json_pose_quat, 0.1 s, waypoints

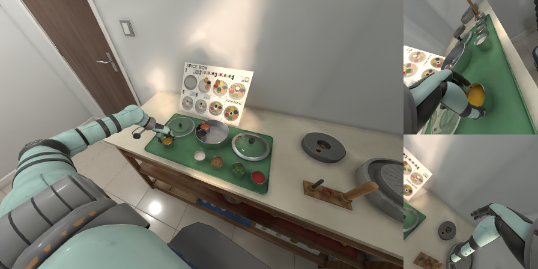R 522 -138 537, 0 0 -100, 100 0 0, 81, tips 13 -10 103, 18 89 104, 3 90 105. L 395 461 44, 0 0 -100, -64 76 0, 34, tips 13 -7 105, 13 -71 105, 5 -36 62. Base. Head 32 42. Camera 118 46 569, 56 39 -73, 52 -85 -6
{"right": {"position": [0.522, -0.138, 0.537], "rotation": [0.001, 0.707, 0.707, -0.002], "gripper": 0.081, "thumb": [0.013, -0.010, 0.103], "index": [0.018, 0.089, 0.104], "middle": [0.003, 0.090, 0.105]}, "left": {"position": [0.395, 0.461, 0.044], "rotation": [0.000, -0.343, 0.939, -0.001], "gripper": 0.034, "thumb": [0.013, -0.007, 0.105], "index": [0.013, -0.071, 0.105], "middle": [0.005, -0.036, 0.062]}, "base": [0.000, 0.000, 0.000], "head": [0.556, 0.731]}

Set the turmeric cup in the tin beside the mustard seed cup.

{"right": {"rotation": [0.000, 0.707, 0.707, -0.001]}, "left": {"position": [0.395, 0.460, 0.049], "gripper": 0.018, "thumb": [0.013, -0.018, 0.104], "index": [0.014, -0.059, 0.104], "middle": [0.005, -0.036, 0.059]}, "head": [0.549, 0.728]}
